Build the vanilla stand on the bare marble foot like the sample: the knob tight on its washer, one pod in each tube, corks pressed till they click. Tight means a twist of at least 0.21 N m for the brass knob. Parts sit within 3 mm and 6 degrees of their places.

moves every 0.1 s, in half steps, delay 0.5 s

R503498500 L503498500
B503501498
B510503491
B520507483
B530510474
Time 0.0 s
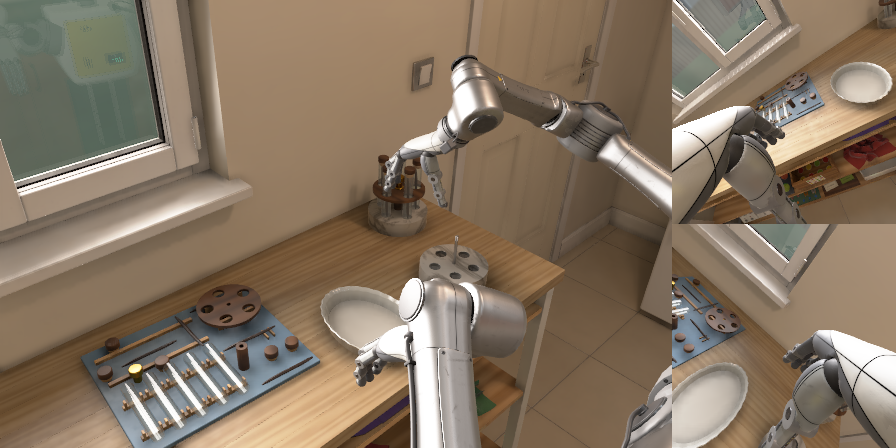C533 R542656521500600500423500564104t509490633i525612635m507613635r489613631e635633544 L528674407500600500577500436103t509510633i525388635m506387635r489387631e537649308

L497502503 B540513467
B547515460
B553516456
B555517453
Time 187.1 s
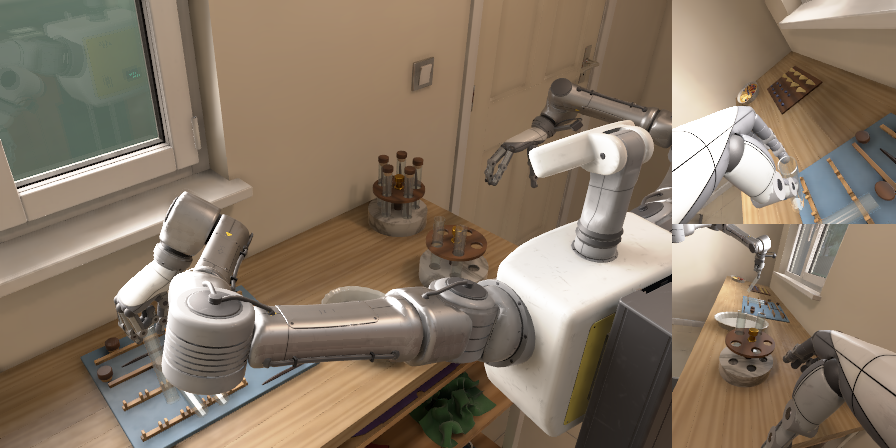C533 R618694602488593465403482484104t509490633i525612635m506613635r489613631e705650562 L418688455500600500579500561012t515470634i517431636m507451570r489454561e465629386

L528482525503508500500t503471489i505529488
L554474551506518500500t503470489i505529488m500500499r500500499
L577472576507528499500t503469488i505530487
L593470591507534499500t503470489m500499498e486488540
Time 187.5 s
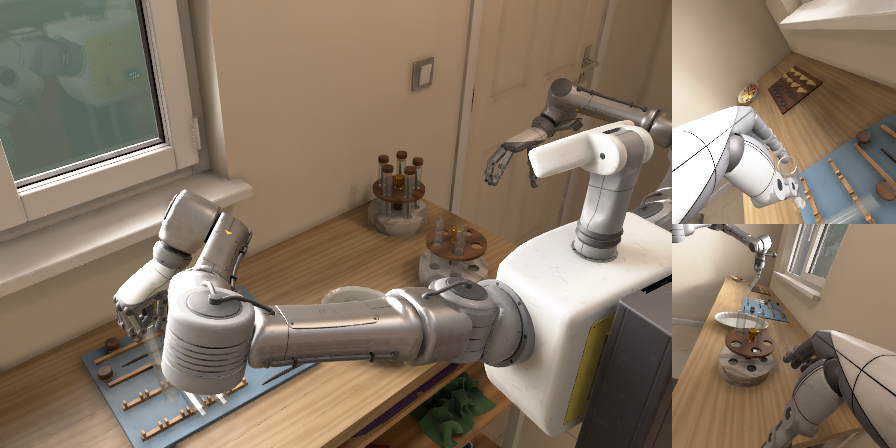C533 R618694601488593465403482484104t509490633i525612635m506613635r489613631e705650562 L418688455500600500579500561012t515470634i517432636m507451570r489454561e465629386

L600470595508536497500t503470489r500499499e486482551
L601470597508536497500t504470489e485480558
L600470595508536497500t504470488e485482567
L600470595508536497500t504470488e485482572
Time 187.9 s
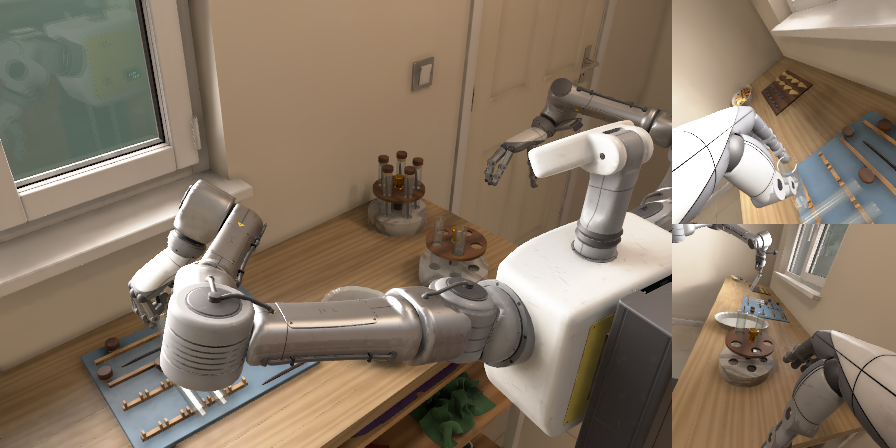C533 R618694601488593465403482484104t509490633i525612635m506613635r489613631e705650562 L427684465500600503586498551010t515469634i518433635m507452569r489454561e464628388

L601470597510536496500t504470488e489480576
L603470595510536496500t504470489
L604470594511538497500t504470489
L607470591511538497500t504470489
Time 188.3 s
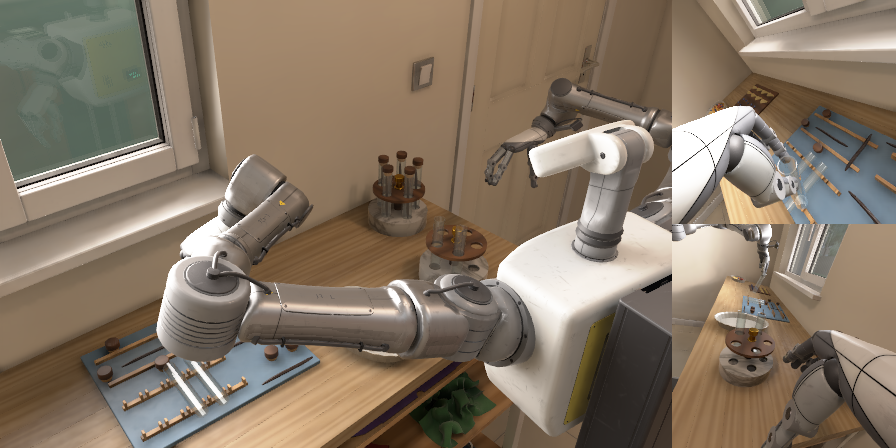C533 R618694602488593465403482484104t509490633i525612635m506613635r489613631e705650562 L448678485503600508596495528010t515469634i518433635m507451568r489453560e461624399

L607470588510538496500t505470489
L608470587510536496500t505470489e509476590
L610470585511536497500t505470488e515476593
L612470583511538497500e519478592
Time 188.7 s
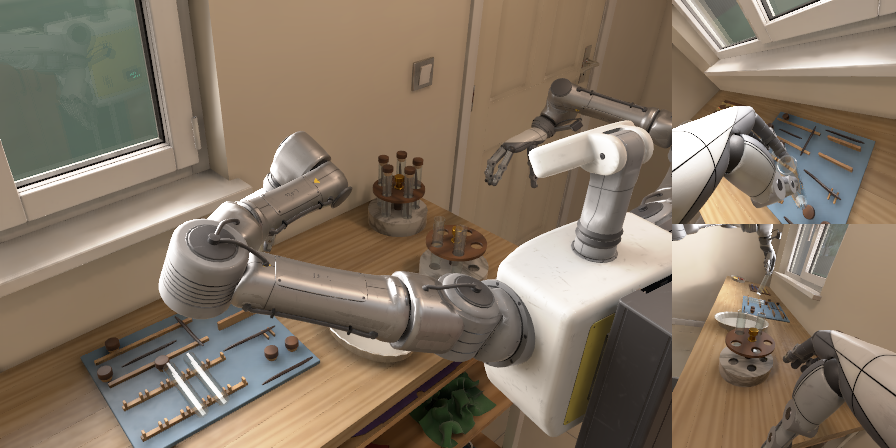C533 R618694602488593465403482484104t509490633i525612635m506613635r489613631e705650561 L471672508507599514600493499010t515469634i518433636m507451568r489453560e460620415

L614470581511538497500
L615470577510538496500
L617468576510538496500
L618468574511538497500e536488589
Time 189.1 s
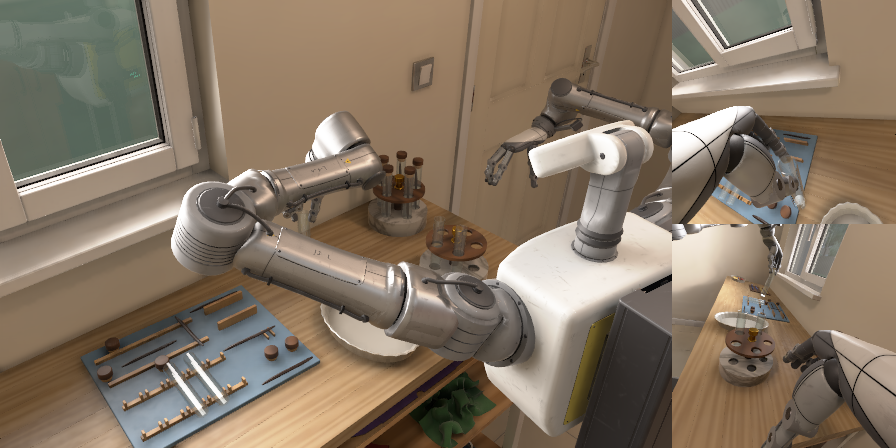C533 R618694602488593465403482484104t509490633i525612635m506613635r489613631e705650561 L490667524512598517597492477010t515469634i518433636m507451568r489453560e461616433

L619470573511538497500e540490587
L619470570511538497500e544494586
L621470568511538497500e549498585
L619470567511538497500e551500582
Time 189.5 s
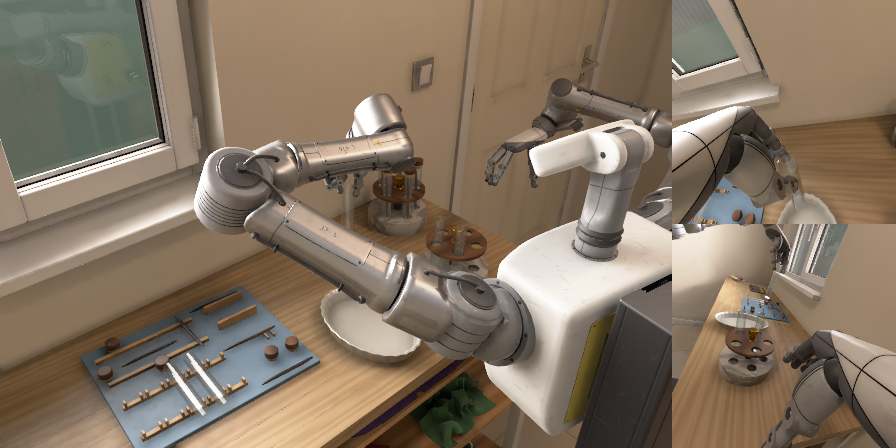C533 R618695602488593465403482484104t509490633i525612635m506613635r489613631e705650561 L514661540518597519587493452010t515468634i518433636m507451568r489453560e466612452

L616472567511536497500e553504580
L611484564510534496500e551512576
L598504557510530496500e546524570
L570532541508522497500e529536556
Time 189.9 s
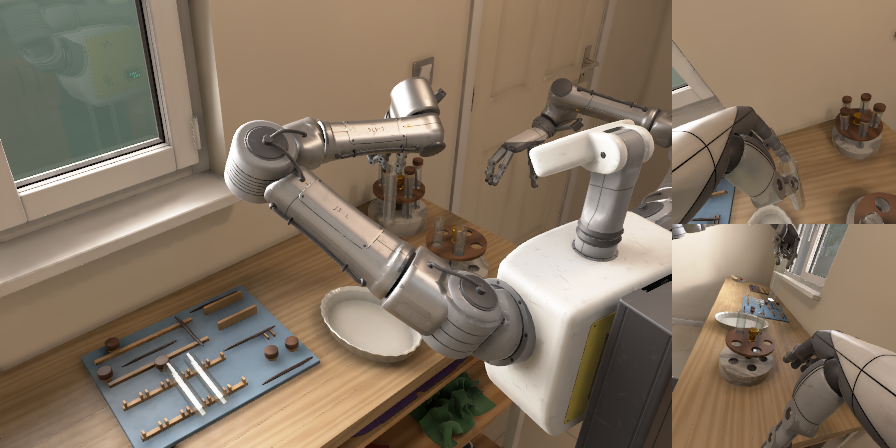C533 R619695602488593465403482484104t509490633i525612635m506613635r489613631e705650561 L539655555524595519572496430010t515468634i518433636m507451568r489453560e476610469

L543554525506514497500e512546542
L520566508504508499500e500548528
L506568500e494546520
L500564497e493542516
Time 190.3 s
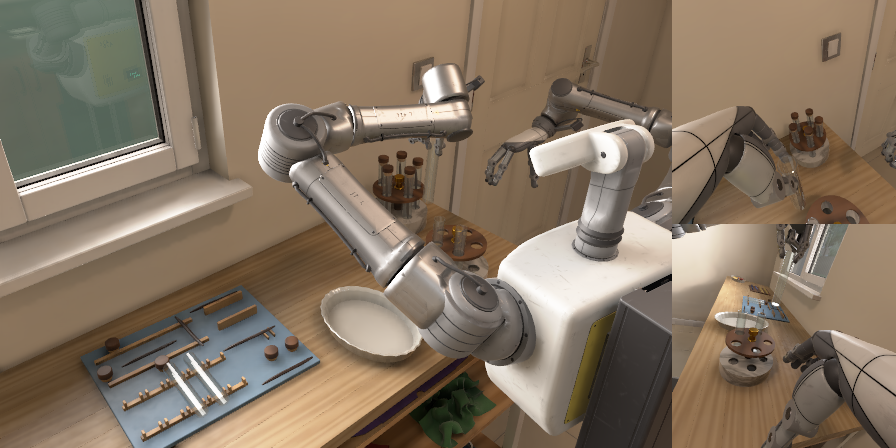C533 R619695602488593465403482484104t509490633i525612635m506613635r489613631e705650561 L562652568530594518553499415010t515468634i518433636m507451568r489453560e487611484

L500556497e493540516
L500544497e494532511
L500528497
L500512497t507470488
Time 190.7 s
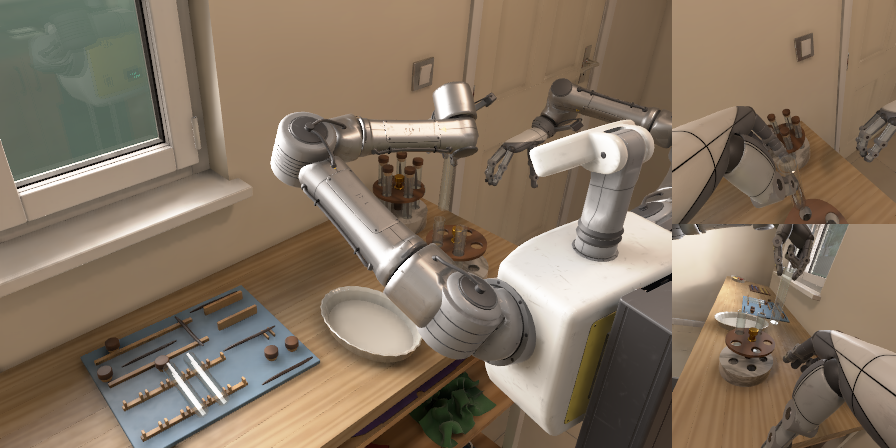C533 R618695602488593465403482484104t509490633i525612635m506613635r489613631e705650561 L568665572531593518547501412010t515468634i518433636m507451568r489453560e488619490

Lt507470488
L499498496t507470488
Lt508470488
Lt508470488
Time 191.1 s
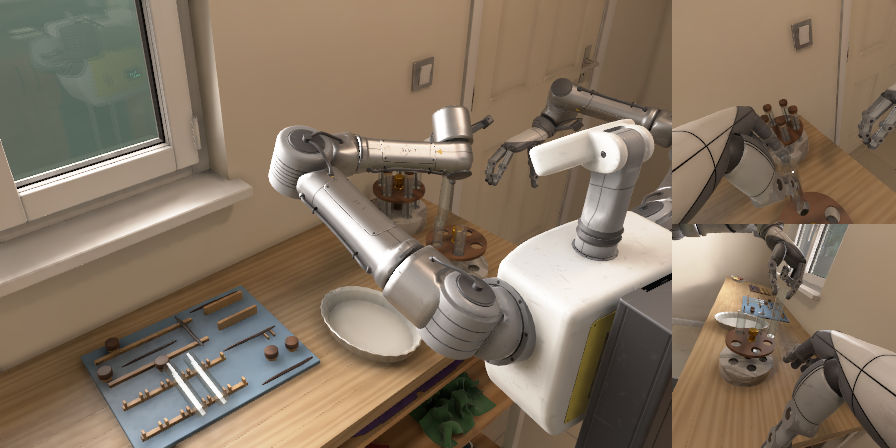C533 R619695602488593465403482484104t509490633i525612635m506613635r489613631e705650561 L568675572532593518547501412010t515468634i518433636m507451568r489453560e487625493

Lt508470488
Lt508470488
L497498497t508470488
Lt508470488
Lt508470488
L499496496t508470488
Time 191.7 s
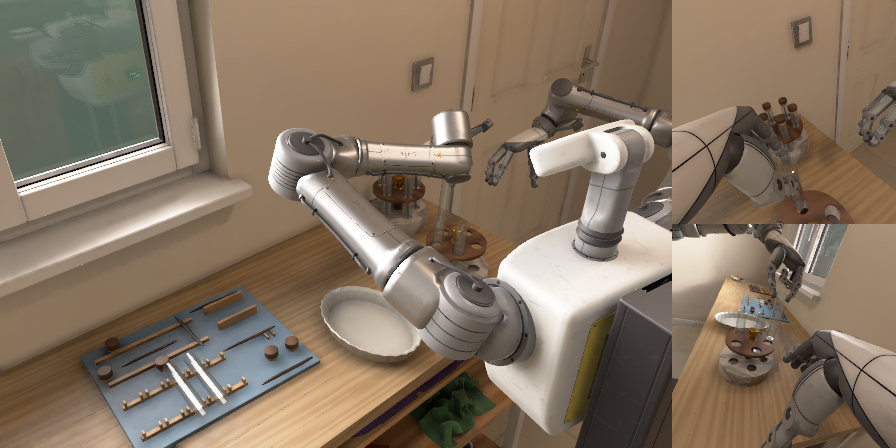C533 R618695602488593465403482484104t509490633i525612635m506613635r489613631e705650561 L568675572532593518547501412010t516468634i518432636m507451568r489453560e487625493

Lt509470488
L499500496501500496500t509470488
L499508496503500491500t509470488
L497510494501500490500t509470488
L496508496t509470488
L499506496t509470488
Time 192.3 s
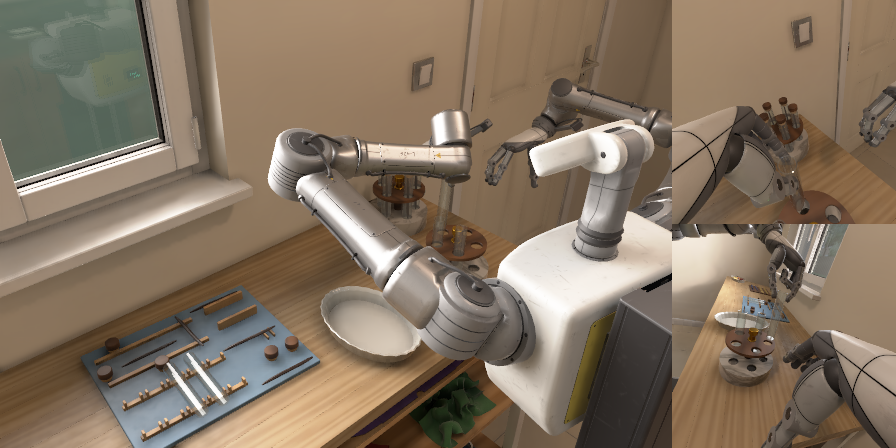C533 R618695602488593465403482484104t509490633i525612635m506613635r489613631e705650561 L567675572532593518547501412010t516468634i518432636m507451568r489453560e487625492

L500506497t509470488
L500506497t509470488
L500506497t509470488
L500506497t510470488
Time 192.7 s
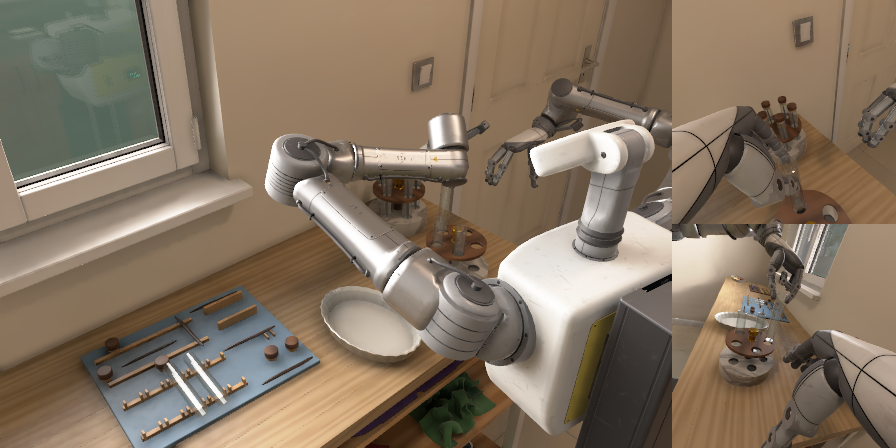C533 R618695602488593465403482484104t509490633i525612635m506613635r489613631e705650561 L567676572536591519547500412010t516468634i518432636m507451568r489453560e484629492

Lt510470488
Lt510470488
Lt510470488
Lt510470488i504529487
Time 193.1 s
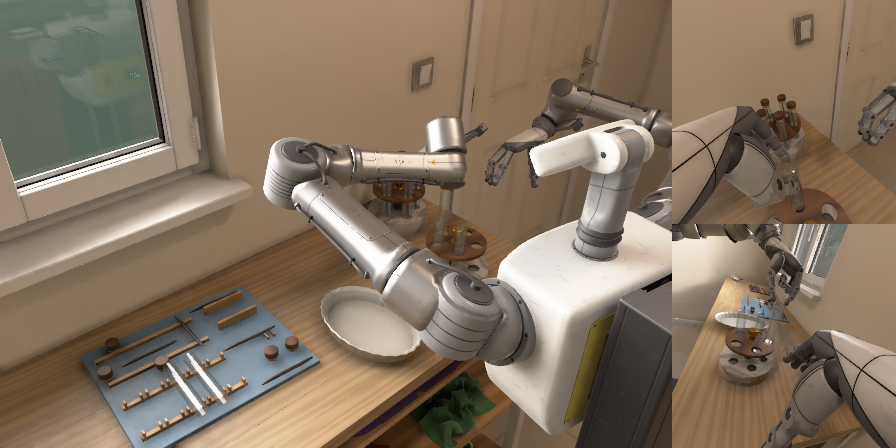C533 R619695602488593465403482484104t509490633i525612635m506613635r489613631e705650561 L567678572537591519547500412010t516468634i518432636m507451568r489453560e484630492

L499502496t510470488
L499508496t510470488i505529488
L500522497501500499500t510470488
L500538497t510470488
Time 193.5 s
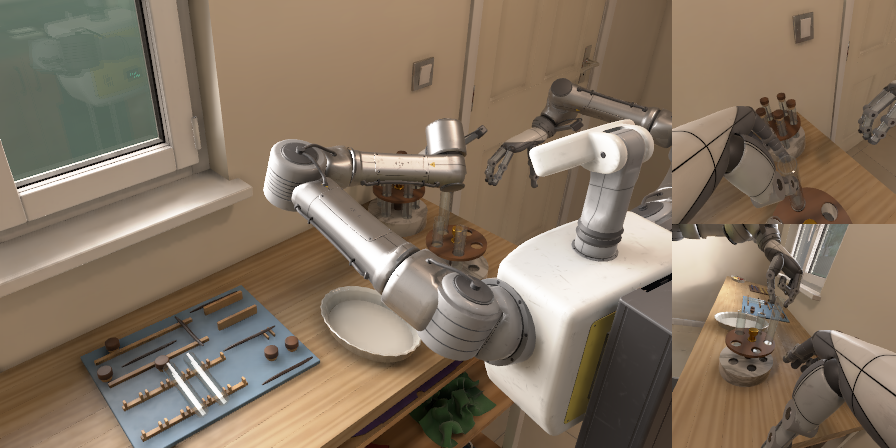C533 R618695602488593465403482484104t509490633i525612635m506613635r489613631e705650561 L567679572537591519547499412010t516468634i518432636m507451568r489453560e484631492

L500552497t510470489e499536510
L500556497t510470489e499538510
L501550496t510470489e501536510
L499538496t510470489
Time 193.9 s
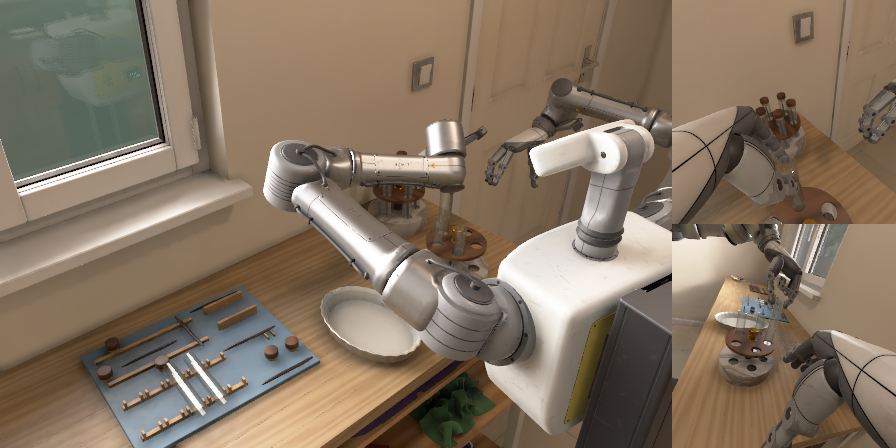C533 R618694602488593465403482484104t509490633i525612635m506613635r489613631e705650561 L567680572537591519547500412010t516468634i516432635m507451568r489453560e484632493

L499524496t510470488
L500512497t510470488
Lt510470488
Lt510470489
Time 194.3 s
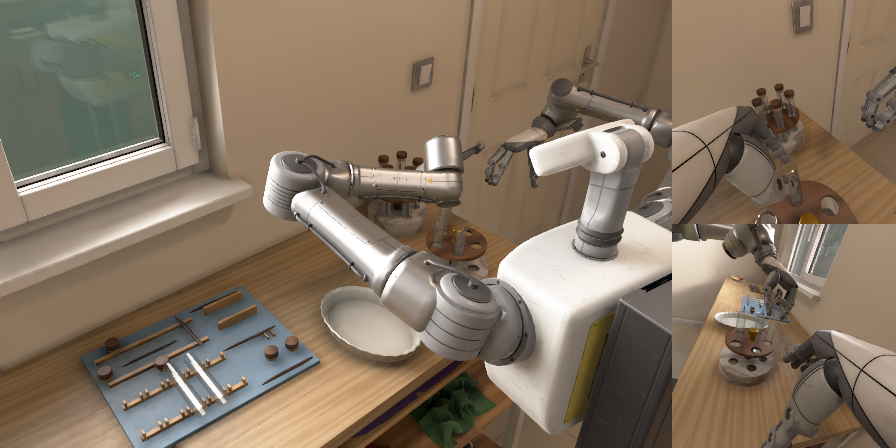C533 R618694602488593465403482484104t509490633i525612635m506613635r489613631e705650561 L568691572537591519547500412010t516468634i516432636m507451568r489453560e484640494

L497506497t510471489
Lt510471489
Lt510471489
L500500497t510471489
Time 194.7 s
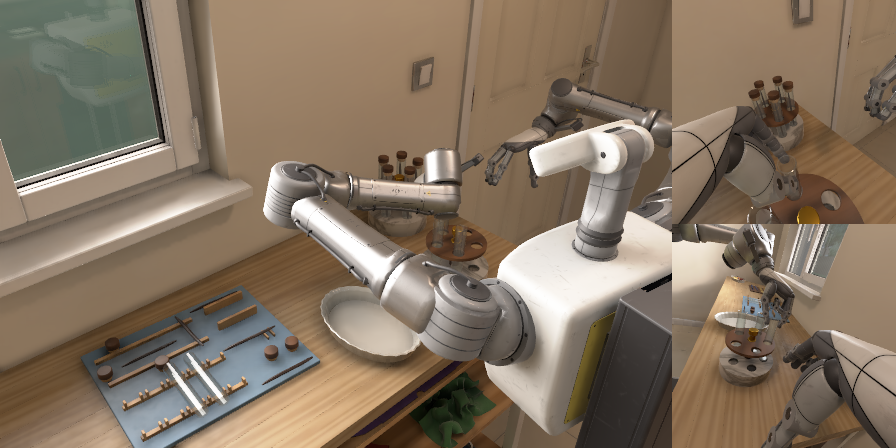C533 R619694601488593465403482484104t509490633i525612635m506613635r489613631e705650561 L568695572537591520547500412010t516468634i516432636m507451568r489453560e483642495

L500492497t510470489
L500488497500500500500t510470488
L500488497t510470488
Lt510470488
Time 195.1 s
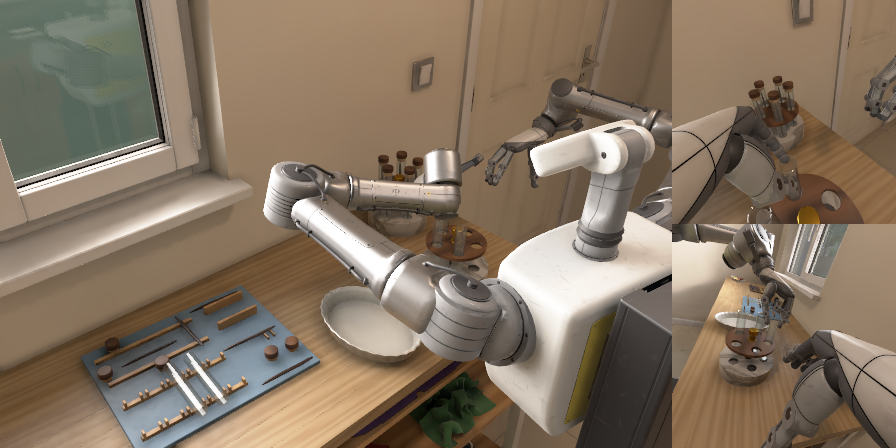C533 R619695602488593465403482484104t509490633i525612635m506613635r489613631e705650561 L568695572537591520547500412010t516468634i516432636m507451568r489453560e483642495

Lt510470488
Lt509470488
Lt509470488
L499498496501500499500t509470488
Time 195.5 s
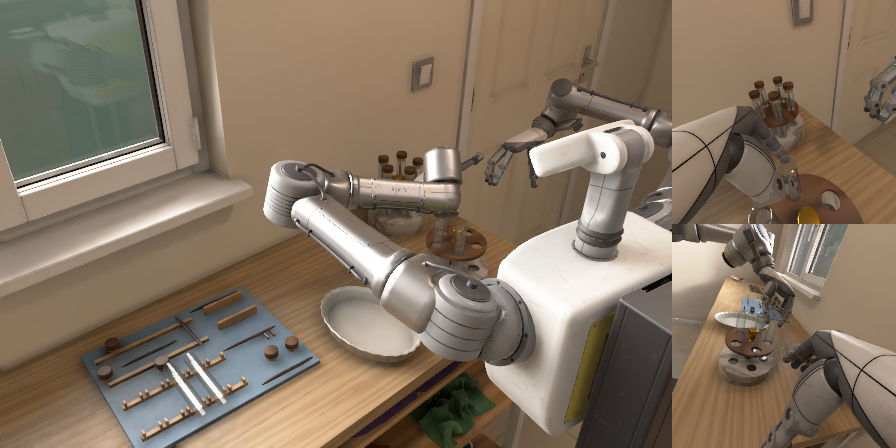C533 R618695602488593465403482484104t509490633i525612635m506613635r489613631e705650561 L568694572537591520547500412010t516468634i516432636m507451568r489453560e483641494

L499500496t509470488
L500504497t509470488
L500506497t509470488
L500506497t509470488
L500506497t509470488
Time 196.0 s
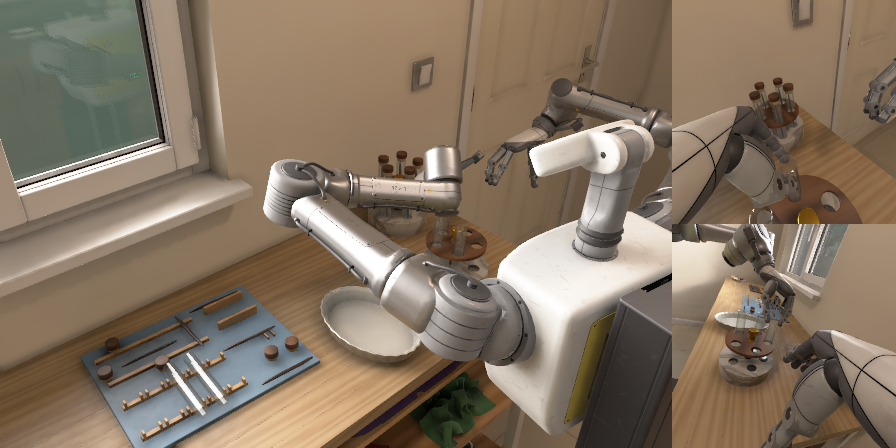C533 R619695602488593465403482484104t509490633i525612635m506613635r489613631e705650561 L568693572537591520547500412010t516468634i516432636m507451568r489453560e483641494

L500504497t509470488
L499504496t509470488
Lt509470488
Lt509470488
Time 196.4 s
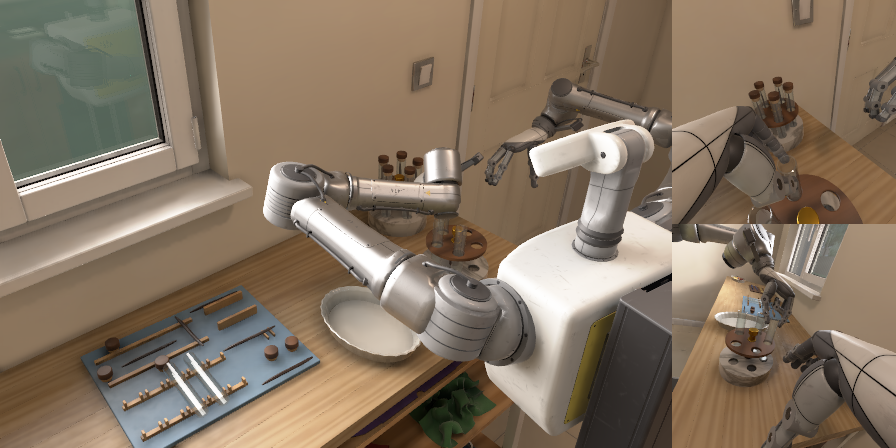C533 R618695602488593465403482484104t509490633i525612635m506613635r489613631e705650561 L568695572538590520547500412010t516468634i516432636m507451568r489453560e483643494

L500496497t509470488
Lt509470488
Lt509471488
L500498497t509471488
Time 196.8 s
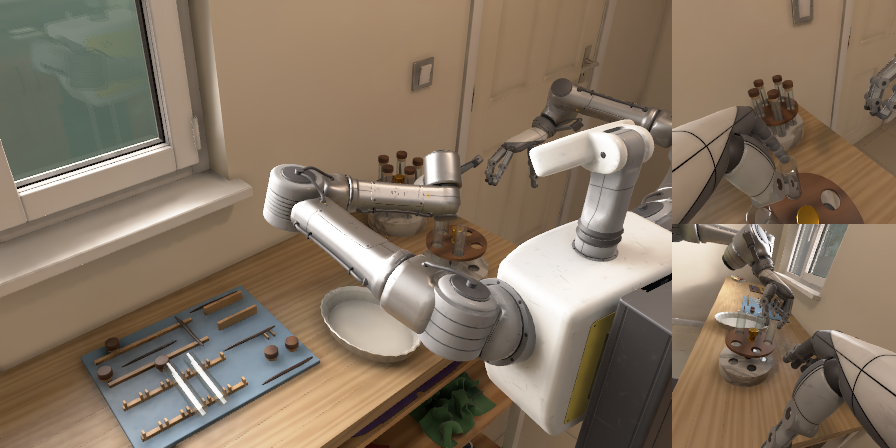C533 R618695602488593465403482484104t509490633i525612635m506613635r489613631e705650561 L568696572538590520547500412010t516468634i516432636m507451568r489453560e483644495

L500504497t509471488
L500508497t509471489
Lt509471489
Lt509471489
Lt509471489
Lt509471489
Lt509471489
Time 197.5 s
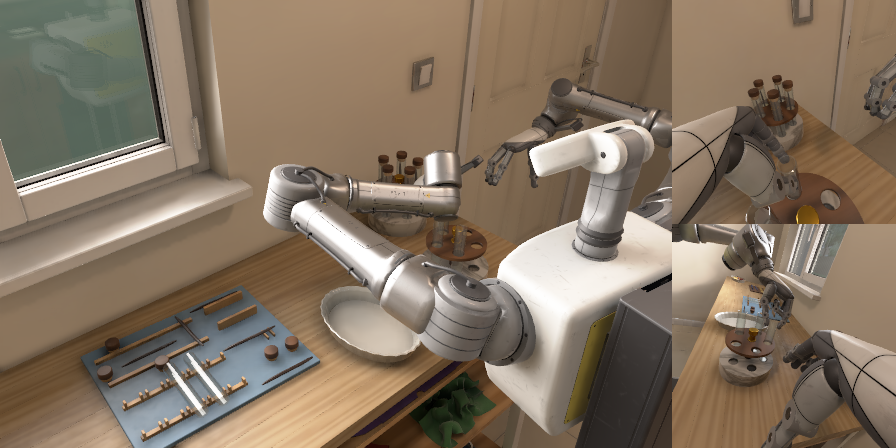C533 R619694602488593465403482484104t509490633i525612635m506613635r489613631e705650561 L568697572538590520547500412010t516468633i516432636m507451568r489453560e483644495

Lt507477493i504523492
Lt502492498i501508498
Lt500501500i500499500
hold
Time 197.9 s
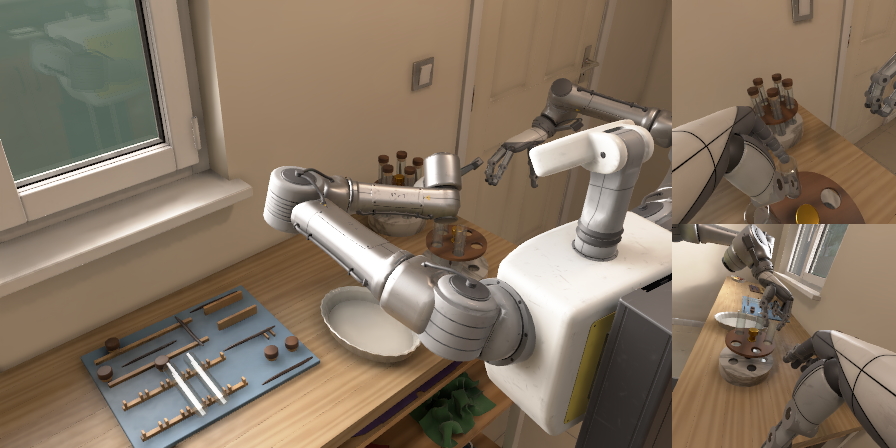C533 R618694602488593465403482484104t509490633i525612635m506613635r489613631e705650561 L568697572538590520547500412010t516468634i516432636m507451568r489453560e483645495

hold
Lt500500499i500500499
Lt500502500i500498500
Lt499506500i500493500m500501503r500501503
Lt499506500i500493500r500501506
Lt500503500i500496499m500501508r500501506
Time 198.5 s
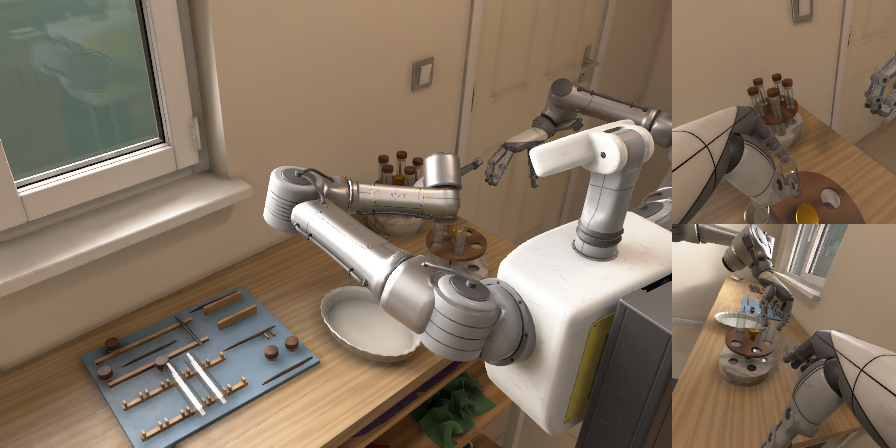C533 R618695602488593465403482484104t509490633i525612635m506613635r489613631e705650561 L568697572538590520547500412014t515470634i516430636m507451568r489453560e483645495

Li500499500m500501508r500501506
Li500501500m500500507r500502505
Lm500500502
Li500501500m500500502r500501502
Lm500500502
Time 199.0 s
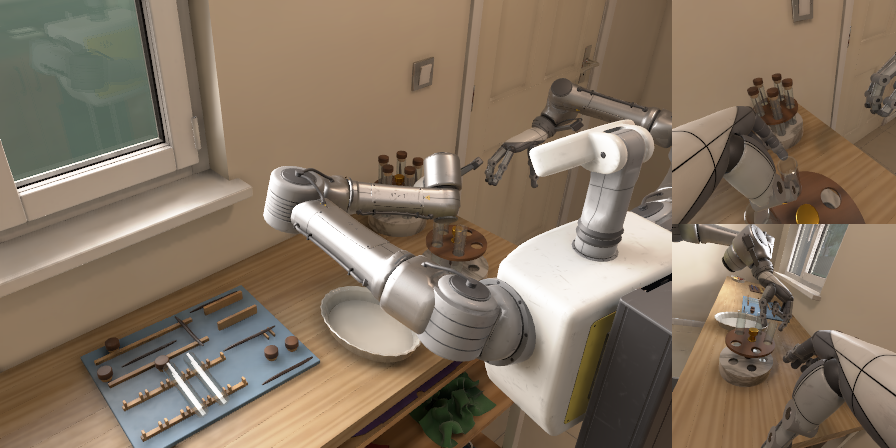C533 R618694602488593465403482484104t509490633i525612635m506613635r489613631e705650561 L568697572538590520547500412022t514476634i516423636m507452571r489454565e483645495

L499496496i500501500
L499482496t500498500i500503499
L491462494500498500500t501489498i502513497m500500498r500500498e499470493
L465442482499490499500t500499500i500501500m500500501r500500501e484452473
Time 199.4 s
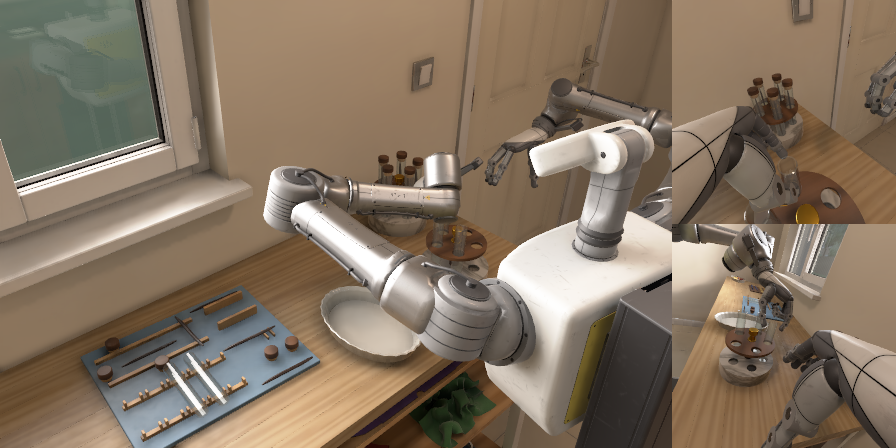C533 R618695602488593465403482484104t509490633i525612635m506613635r489613631e705650561 L568697572538590520547500412021t514475634i516423635m507453579r489456571e483645495

L433434465493482496500t500493499i500507499m500500499r500500499e466446449
L402458448490474493500t499505501i498494501m500500501r500500501e446468430
L384492441487468493500i499496501e440486421
L374516440487464493500t499505501e441498417
L374524440487464493500e446502413
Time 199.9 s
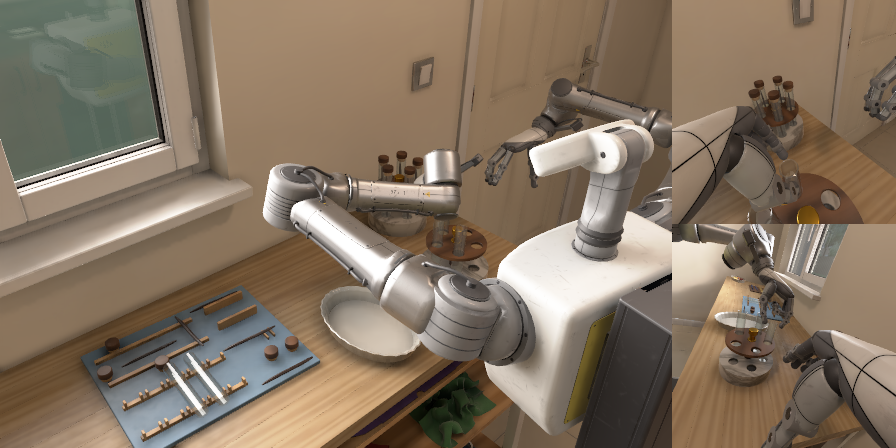C533 R618695602488593465403482484104t509490633i525612635m506613635r489613631e705650561 L567692572538590520548500412012t515470633i518431634m507453579r489456570e482639492

L375524439487464493500i500499500
L375524436484466493500
L375524433484466493500
L376524432486464492500e468498404
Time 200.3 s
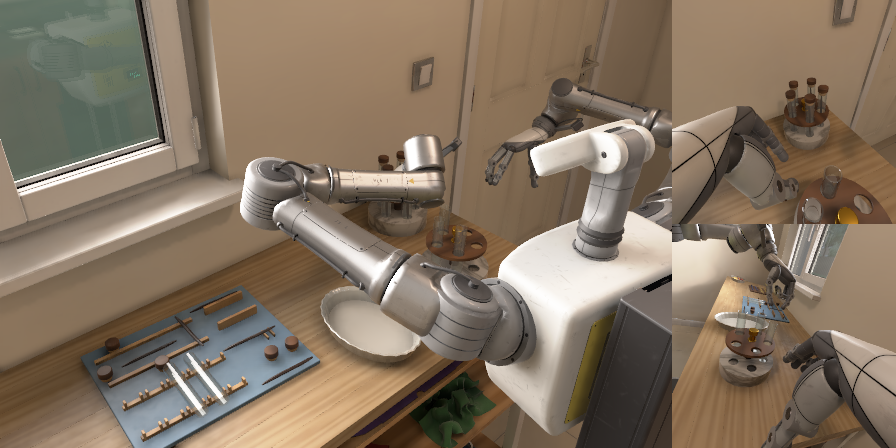C533 R618694601488593465403482484104t509490633i525612635m506613635r489613631e705650561 L546686562538590522564492424017t515473634i516426635m507453580r489457571e470634476

L378526430487464493500e475496405
L381524430486464494500
L382524426486464494500
L383524424487466493500
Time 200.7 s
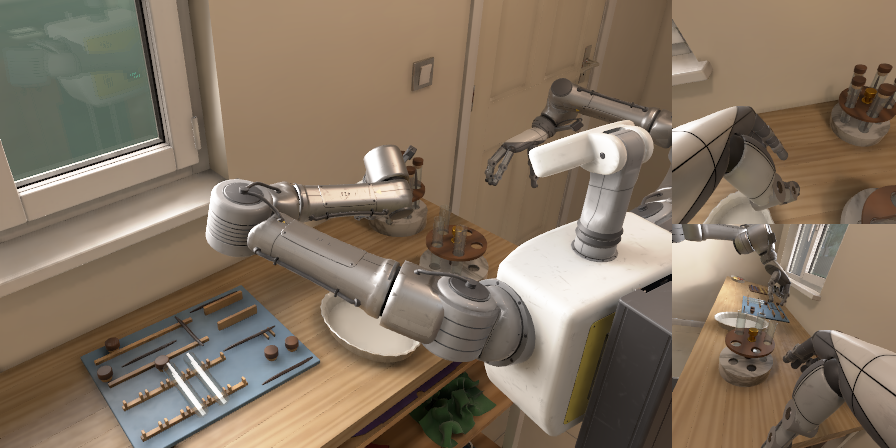C533 R619694602488593465403482484104t509490633i525612635m506613635r489613631e705650561 L521691550537590523580482443019t514474634i516425635m507453580r489456571e460636456

L385524420487466493500
L386524419484464493500e499492421
L389522416486464494500e505490429
L392522416487466493500e508492435
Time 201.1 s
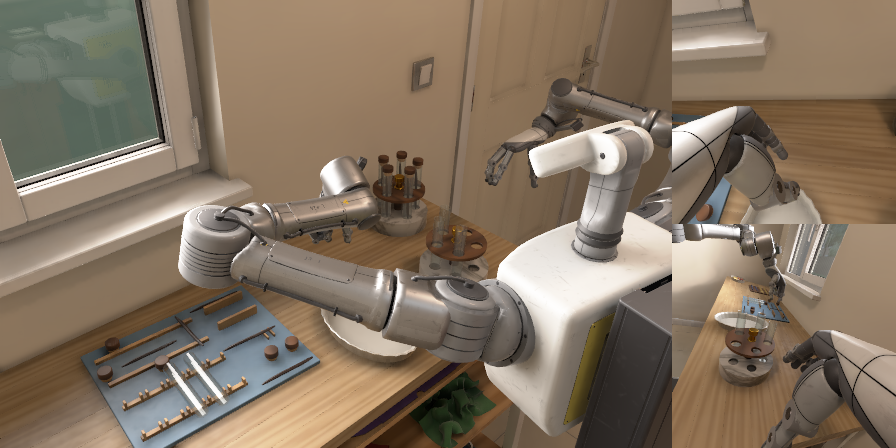C533 R618694602488593465403482484104t509490633i525612635m506613635r489613631e705650561 L496696536536590524590473467019t514474634i516425635m507453580r489456571e455635436

L395524413487466493500
L395522413487466493500
L396522409486466494500
L399522409486466494500
